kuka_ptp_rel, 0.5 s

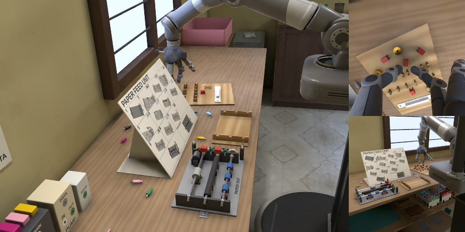R joints -2 63 -29 64 8 70 54, 745 -161 73, -1 -3 -100, -16 -99 4, 20, tips 0 -23 176, 30 119 162, 0 20 178, -30 125 157. Torso joints 782. Base. Camera 147 1275 686, 35 -81 -46, -93 -37 -6

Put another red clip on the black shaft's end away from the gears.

PTP_REL {A1 0.25, A2 1.93, A3 0.31, A4 -0.53, A5 1.16, A6 -1.52, A7 1.33}
GRIP(24.8)
SET_thumb({thumb_x 0.0, thumb_y -2.4, thumb_z 0.1})
SET_middle({middle_x 0.0, middle_y 3.2, middle_z 0.1})
